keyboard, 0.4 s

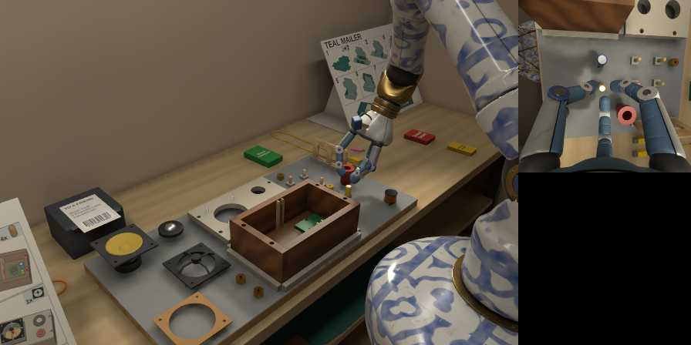R 207 503 888, -40 89 -20, -27 9 96, 21, tips 0 -19 146, 16 9 146, -16 9 147. Base. Camera 584, 0 49 87, 100 0 0

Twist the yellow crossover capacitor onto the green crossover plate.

> f8
